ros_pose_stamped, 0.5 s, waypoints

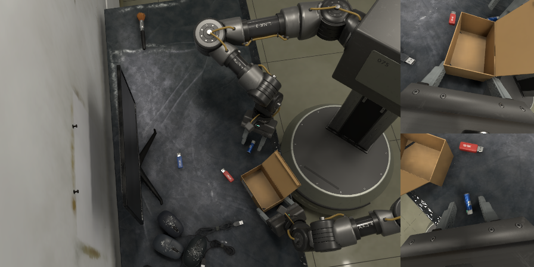R 430 -279 36, 44 9 -89, 20 -98 0, 50. L 569 -103 19, -29 -71 -64, -93 37 0, 85. Camera 959 -65 1445, -30 -25 -92, -60 80 -3
right_pose: {position: {x: 0.4299, y: -0.2789, z: 0.0355}, orientation: {x: -0.968, y: -0.096, z: -0.232, w: 0.022}}
right_gripper: {position: 0.0505}
left_pose: {position: {x: 0.5686, y: -0.1027, z: 0.0188}, orientation: {x: 0.507, y: -0.751, z: 0.236, w: 0.351}}
left_gripper: {position: 0.0847}

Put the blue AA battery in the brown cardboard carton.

right_pose: {position: {x: 0.4309, y: -0.2795, z: 0.0170}, orientation: {x: -0.967, y: -0.095, z: -0.234, w: 0.024}}
right_gripper: {position: 0.0094}
left_pose: {position: {x: 0.5687, y: -0.1027, z: 0.0188}, orientation: {x: 0.507, y: -0.751, z: 0.236, w: 0.350}}
left_gripper: {position: 0.0808}
